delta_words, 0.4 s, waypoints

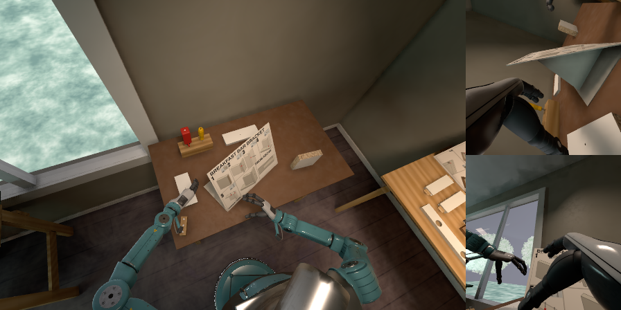R 136 988 231, -96 28 9, -18 -81 56, 96, tips 15 -10 123, 21 104 125, 5 104 125. L -142 1010 312, -8 81 59, -68 39 -62, 96, tips 15 11 123, 21 -104 125, 4 -105 125. Base. Camera 1910, 7 89 45, 100 -7 0

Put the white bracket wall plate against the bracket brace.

R right 0t499499501i500500500m500500500 L left 32 down 71 away 52 tipnear 7 cw 17 tipleft 20t500500500 B500500500
